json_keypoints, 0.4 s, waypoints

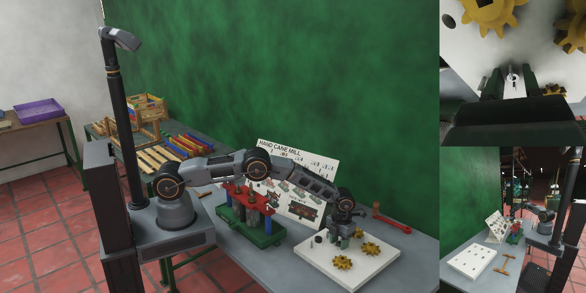R 619 -244 35, 0 0 -100, 25 -97 -1, 37. Base. Camera -99 -1101 918, 28 87 -40, 94 -33 -7
{"arm": {"points": [619.8, -244.7, 155.2, 612.1, -216.6, 35.3, 626.5, -271.8, 35.0]}, "base": [0.0, 0.0, 0.000]}

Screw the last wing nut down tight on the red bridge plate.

{"arm": {"points": [619.8, -244.8, 155.0, 615.2, -227.7, 35.1, 623.5, -260.8, 34.9]}}
